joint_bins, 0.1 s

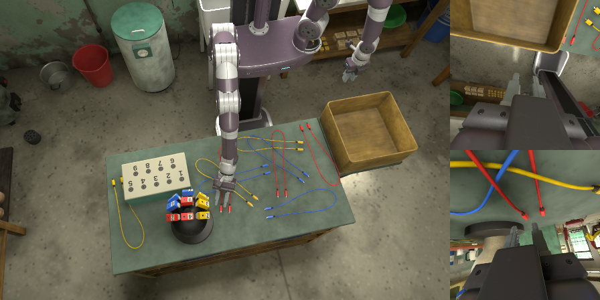R joints 8 69 38 55 -154 28 -11, 610 -312 48, 65 -30 -70, 42 91 0, 29. L joints 51 8 30 131 1 12 -52, 210 371 254, 0 0 -100, -1 -100 0, 26. Torso joints 850. Base. Camera 971 -378 1446, -40 9 -91, 21 98 1

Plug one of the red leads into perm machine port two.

128 130 127 126 129 127 127 79 128 128 128 128 128 128 128 71 128 128 128 128
